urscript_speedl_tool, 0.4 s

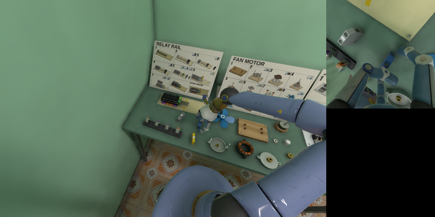R 197 655 404, -32 94 9, 89 33 -31, 70, tips 0 28 103, 44 26 147, -43 25 147. Base. Head 20 53. Camera 687, 0 80 60, 100 0 0

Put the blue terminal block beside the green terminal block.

speedl(in_tool([0.000, -0.001, 0.005, 0.00, 0.00, 0.00]), a=5)
rq_move(129)
set_thumb([0.000, 0.000, 0.000])
set_index([0.000, 0.000, 0.000])
set_middle([0.000, 0.000, 0.000])
set_base([0.000, 0.000, 0.000])
set_head([0.00, 0.00])
